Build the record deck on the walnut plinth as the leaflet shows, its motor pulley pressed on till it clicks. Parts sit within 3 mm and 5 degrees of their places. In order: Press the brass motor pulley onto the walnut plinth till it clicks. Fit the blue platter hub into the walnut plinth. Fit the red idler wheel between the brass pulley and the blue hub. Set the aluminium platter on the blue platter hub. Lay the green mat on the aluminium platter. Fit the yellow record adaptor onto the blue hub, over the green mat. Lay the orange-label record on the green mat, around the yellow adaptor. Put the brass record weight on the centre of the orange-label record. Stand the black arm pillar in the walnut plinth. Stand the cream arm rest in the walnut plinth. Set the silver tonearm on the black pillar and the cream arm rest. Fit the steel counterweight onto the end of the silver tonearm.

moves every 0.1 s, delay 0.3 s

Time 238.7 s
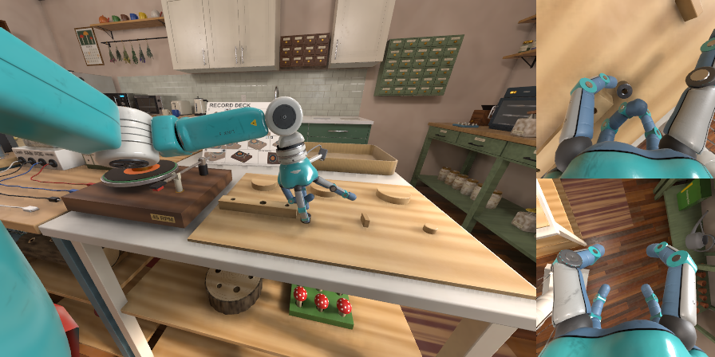C523 R630486232541587527533513407076t500455623i544500623m500544623r455500623e615459147 L520558340527596495594473482071t500603602i525500623m500518583r475500623e435515335 E540523

hold
L499499500m500500499
Li495500501r505500501
Li495500500r505500500
Li494500500r506500500
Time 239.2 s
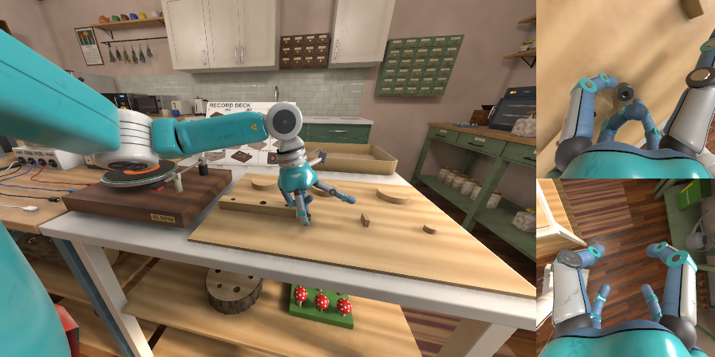C523 R630486232541587527533513407076t500455623i544500623m500544623r455500623e615459147 L520559340527596495594473482072t500603602i525500623m500517579r475500623e435516334 E540523

Li493500498r507500498
Li493500498r507500498
Li493500498r507500498
Li493500498r507500498
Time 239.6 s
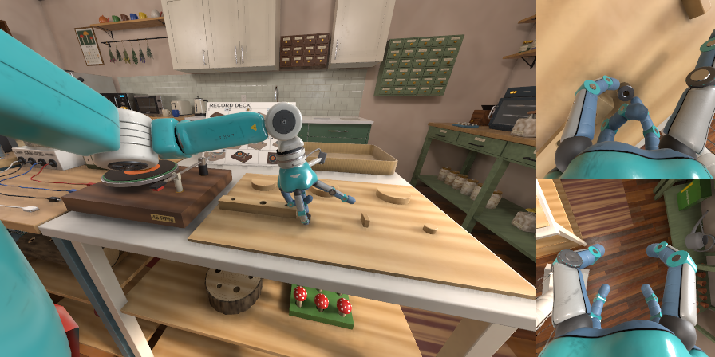C523 R630486232541587527533513407076t500455623i544500623m500544623r455500623e615459147 L520559340527596495594473482072t500603602i519500624m500517579r481500624e434516334 E540523

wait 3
L500492499
L500485499
L498479500500499500500
L495477500500497500500
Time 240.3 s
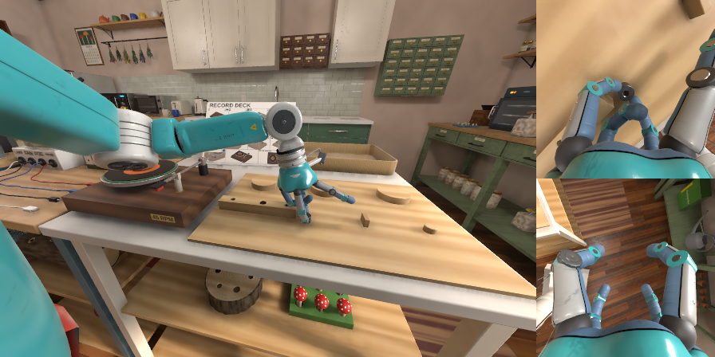C523 R630486232541587527533513407076t500455623i544500623m500544623r455500623e615459147 L520559340527596495594473482072t500603602i517500624m500517579r483500624e434516334 E540523

L494482499501491501500
L495491499501485502500
L495495499501482502500
L494496499501482501500e499505497
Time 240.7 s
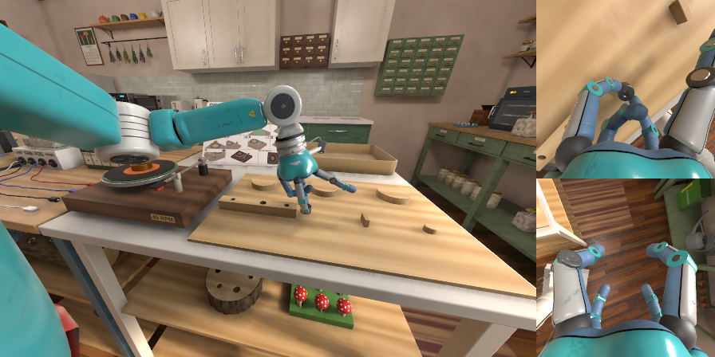C523 R630486232541587527533513407076t500455623i544500623m500544623r455500623e615459147 L519551340527596496595473485072t500603602i517500624m500517579r483500624e434512336 E540523

L494496499501482501500e499506496
L494496499501481501500
L494496499502481500500
L494496499502482500500
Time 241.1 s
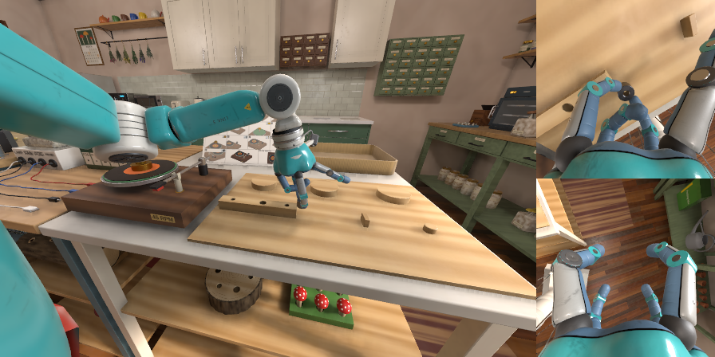C523 R630486232541587527533513407076t500455623i544500623m500544623r455500623e615459147 L517549340525597504597475507072t500603602i517500624m500517579r483500624e433513336 E540523

L494496499501482500500
L494497499501482499500
L494497499501482499500
L494496499501482499500e499501500
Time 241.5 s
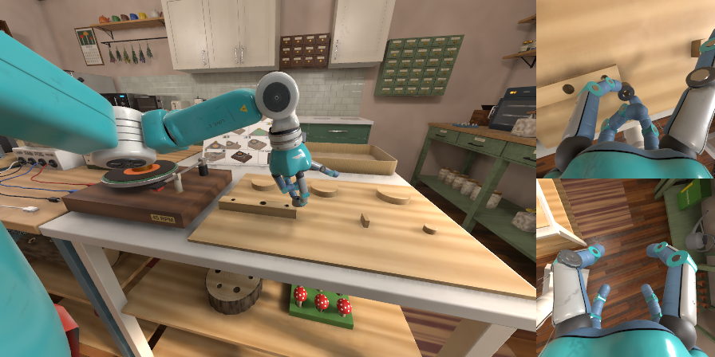C523 R630486232541587527533513407076t500455623i544500623m500544623r455500623e615459147 L514548340522597513591475534072t500603602i517500624m500517579r483500624e433515335 E540523

L494496499501481498500e498496503
L493497499502481498500e497491505
L493497499502482498500e497491505
L494497499501482498500e498491505
